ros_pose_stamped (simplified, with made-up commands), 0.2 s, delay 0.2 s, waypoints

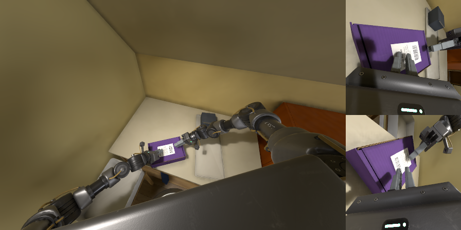R 445 -123 119, -2 87 -50, 1 50 87, 10. L 442 -4 95, 42 -66 -62, -43 -75 50, 13. Base. Camera 123 -18 876, 61 -15 -78, -24 -97 0
right_pose: {position: {x: 0.4448, y: -0.1229, z: 0.1189}, orientation: {x: 0.001, y: -0.865, z: -0.501, w: 0.010}}
right_gripper: {position: 0.0101}
left_pose: {position: {x: 0.4424, y: -0.0041, z: 0.0946}, orientation: {x: 0.889, y: -0.138, z: 0.288, w: 0.328}}
left_gripper: {position: 0.0128}
base: {forward: 0.0000, left: 0.0000, turn_left: 0.000}

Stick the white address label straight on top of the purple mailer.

right_pose: {position: {x: 0.4426, y: -0.1738, z: 0.1889}, orientation: {x: 0.001, y: -0.865, z: -0.502, w: 0.010}}
right_gripper: {position: 0.0501}
left_pose: {position: {x: 0.4419, y: -0.0143, z: 0.1006}, orientation: {x: 0.896, y: -0.127, z: 0.350, w: 0.240}}
left_gripper: {position: 0.0130}
base: {forward: 0.0000, left: 0.0000, turn_left: -0.001}
